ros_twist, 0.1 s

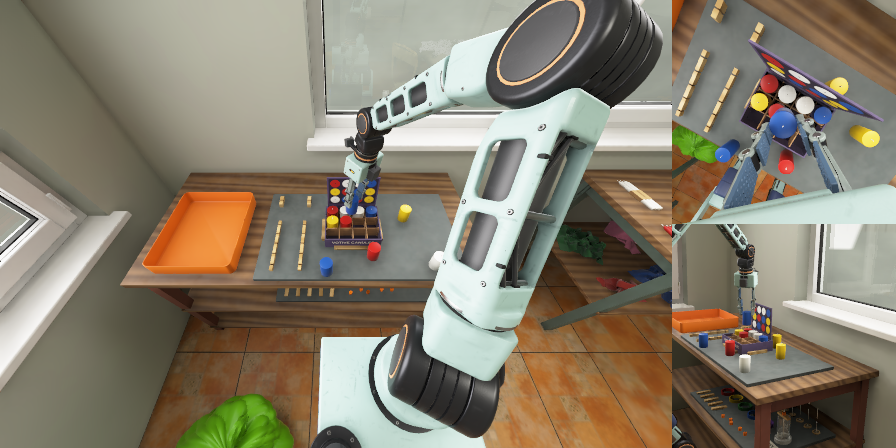R 536 73 197, 10 10 -99, 71 -70 0, 43. Base. Head 0 52. Camera -5 135 736, 62 0 -78, 0 -100 0

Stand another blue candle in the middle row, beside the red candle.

twist: {linear: {x: -0.013, y: -0.060, z: -0.096}, angular: {x: 0.00, y: 0.00, z: 0.00}}
gripper: {position: 0.039}
cmd_vel: {linear: {x: 0.000, y: 0.000}, angular: {z: 0.00}}
head: {pan: 0.00, tilt: 0.00}
